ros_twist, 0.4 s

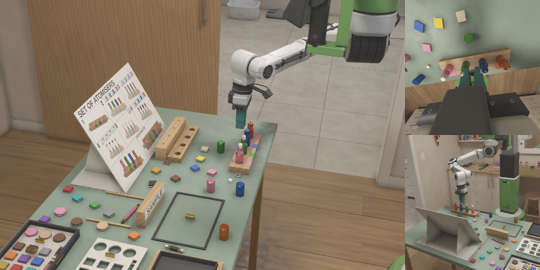R 691 -86 925, 1 0 -100, 6 -100 0, 12. Base. Camera 307 1515 1804, 27 -83 -49, -95 -32 2

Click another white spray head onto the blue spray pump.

twist: {linear: {x: -0.029, y: -0.070, z: -0.001}, angular: {x: 0.00, y: 0.00, z: 0.00}}
gripper: {position: 0.000}
cmd_vel: {linear: {x: 0.000, y: 0.000}, angular: {z: 0.000}}
